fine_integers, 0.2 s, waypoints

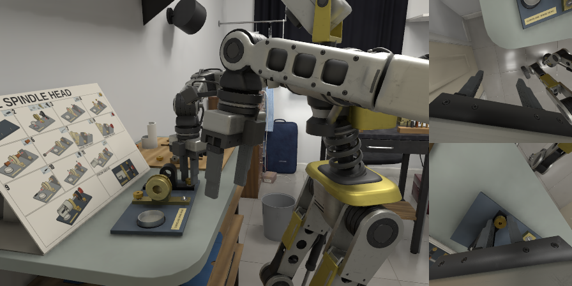R 405 -37 905, 1 -1 -100, -64 77 -1, 28. L 353 320 1030, 15 0 -99, -68 -72 -10, 72. Base. Camera 427 793 1229, -11 -96 -26, -99 12 -2
40471,-3654,90474,-10680,29501,-120,2841,35303,32006,103042,-28598,11495,-2124,7214,0,0,0

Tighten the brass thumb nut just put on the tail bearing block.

40470,-3656,90474,-15038,27524,-109,2841,35301,32005,103045,-28598,11495,-2123,7214,-1,0,2
